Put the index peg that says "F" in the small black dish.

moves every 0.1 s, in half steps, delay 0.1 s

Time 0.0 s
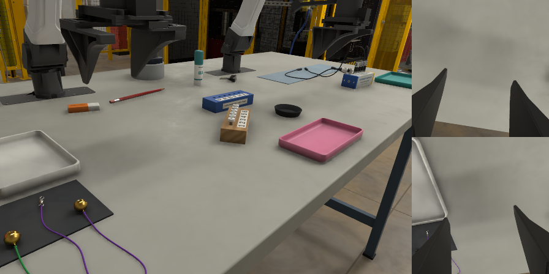C523 R467526363502600502577498564075 L578528457498600499576502565075

hold
R505500503500504500500
R515502507500508500491
R534506514500518500500
R558510524499530502492
R584514535499542502500
R603518542499552502493
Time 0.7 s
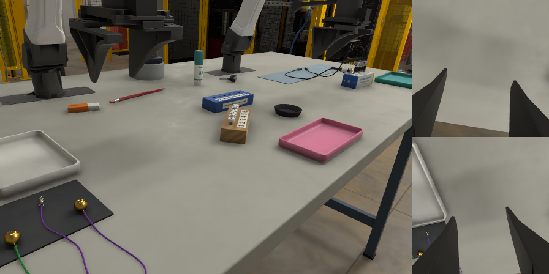C523 R469526364502600502580498561058 L578528457498600499576502565075

R610522546500560504500
R610524546500566504492
R608526545499568506500
R606526546499570506491
R603528547498570508500
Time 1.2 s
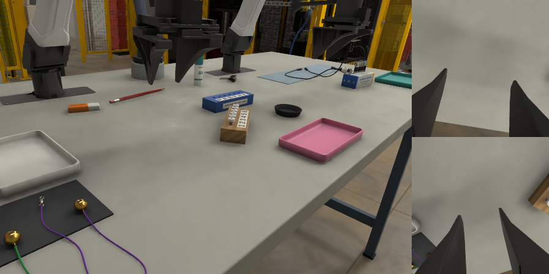C523 R488529372503600501593497537043 L578528457498600499576502565075

R600530547499570509500
R597538545498570511500
R589546543498570511500
R568552535499562513500
R544550524499552513497
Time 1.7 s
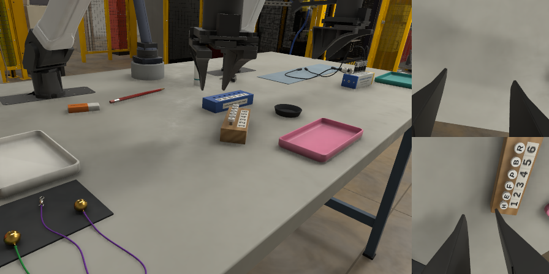C523 R508533381503600499600497504034 L578528457498600499576502565075

R523542512500538512497
R511528502498526511500
hold
hold
hold
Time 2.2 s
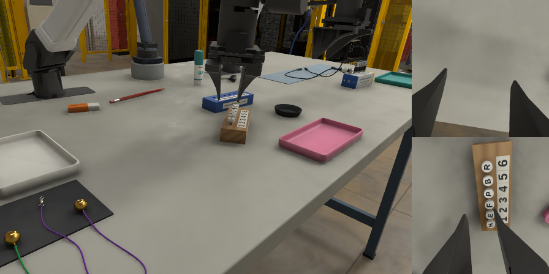C523 R514538384500600500599500483031 L578528457498600499576502565075

hold
R497516501499504506500
R504524500499508506500
R512536500498512503500
R517548499498516503500
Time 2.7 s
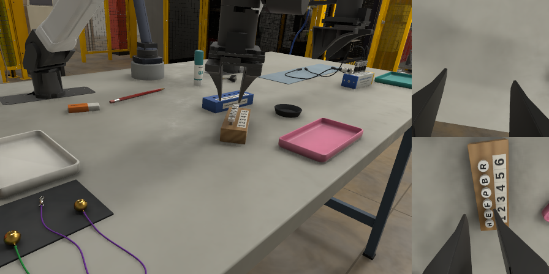C523 R514538384500600499598500481031 L578528457498600499576502565075

R521560501499518502500
R520566503499516502500
R517564503
R514558504498508503500
R514550504
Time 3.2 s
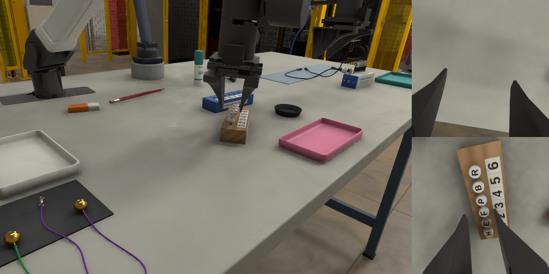C523 R516543384500600500596500473031 L578528457498600499576502565075

hold
R507538504
hold
hold
R501532503500502504478
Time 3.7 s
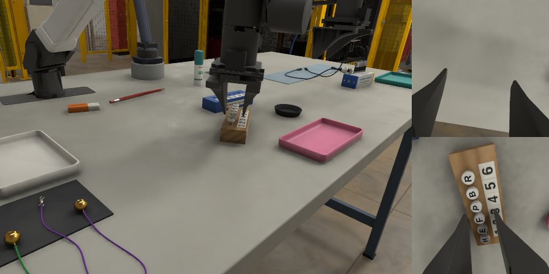C523 R517545384501600499596499472031 L578528457498600499576502565075

hold
hold
hold
R502526501
R495506497501504505500
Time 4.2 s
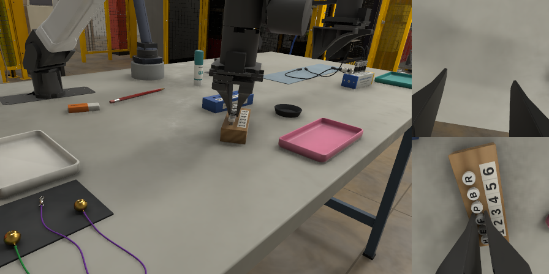C523 R517545384501600499596499472011 L578528457498600499576502565075

R488484493
R487470490
R489458491501504505500
R490456494
R489462495501504505500
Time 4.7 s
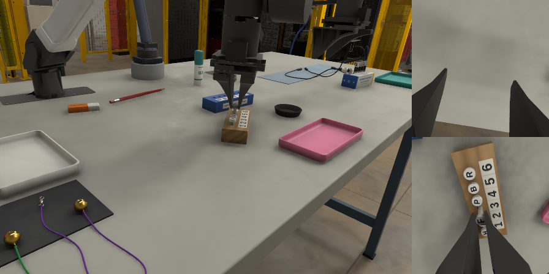C523 R517540383502600499596498472011 L578528457498600499576502565075

R486472496
R486484496502504508500
R486492496
hold
hold
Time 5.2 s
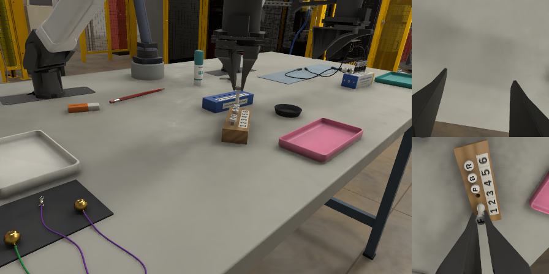C523 R517533383504600498596496472011 L578528457498600499576502565075

hold
R501514498497498505500
R511514505491490504500
R527514517483478501500
R540514527475466499500
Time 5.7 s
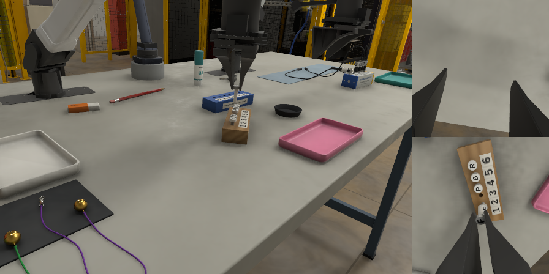C523 R517533384503600498596497472011 L578528457498600499576502565075

R555514541469454497500
R564514544464448494500
R570514538460446492500
R570514531459446491500
R570514527459446491500
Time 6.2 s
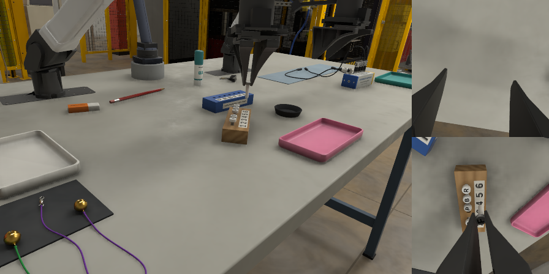C523 R524533394507599484600493498011 L578528457498600499576502565075

R571514525459446491500
R572516528459446491500
R573518530459446491500
R573520533458446493500
R575524534458446493500
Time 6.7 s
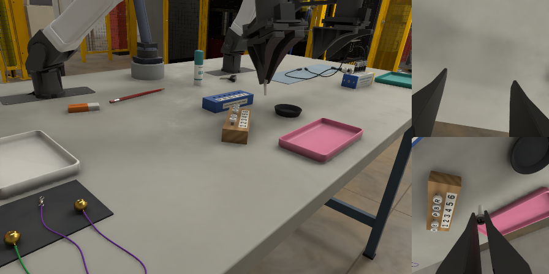C523 R534533402519593469595491529011 L578528457498600499576502565075

R572530535458446493500
R572532535458446493500
R568538535458448493500
R562548533461452495500
R551558524467462496500
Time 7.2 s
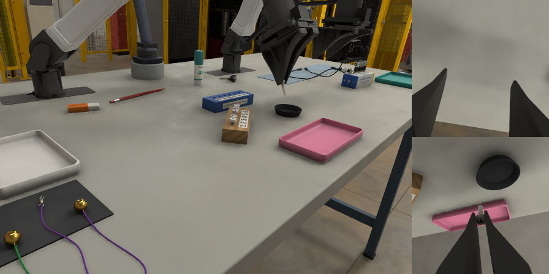C523 R544535411534585459581495558011 L578528457498600499576502565075

R541562513474472496500
R527566502479482499500
R515564495
R510550495
hold
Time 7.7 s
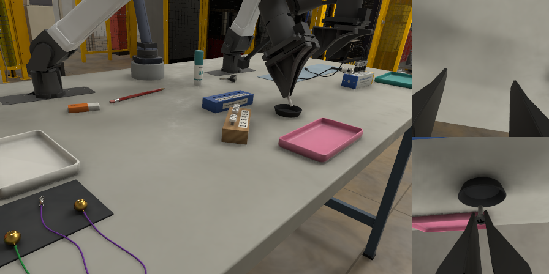C523 R548543414541580456572501569011 L578528457498600499576502565075

R508528498493496500500
R507522500
hold
R503526499495498501500
R503528499497498501518
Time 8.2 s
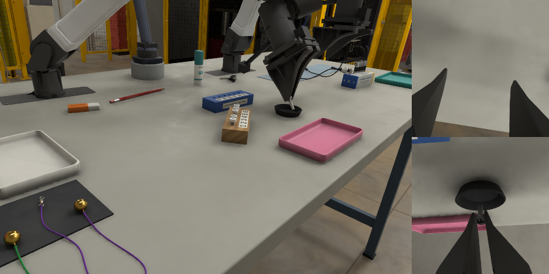C523 R549544414542579455572501569011 L578528457498600499576502565075

hold
hold
hold
R502516501
R495510501496498502500
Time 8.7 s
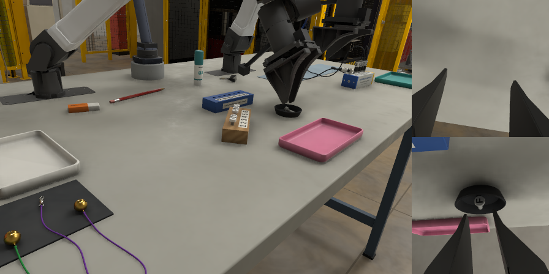C523 R549545414542579455572501569029 L578528457498600499576502565075

R488500504497498505500
R480476506
R471446513
R458412519
R450376524
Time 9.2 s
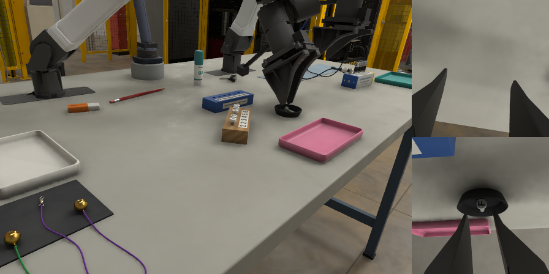C523 R548546414541580455572502570029 L578528457498600499576502565075

R451350526
R458344523
R468362518496502491500
R472396511
R475432506
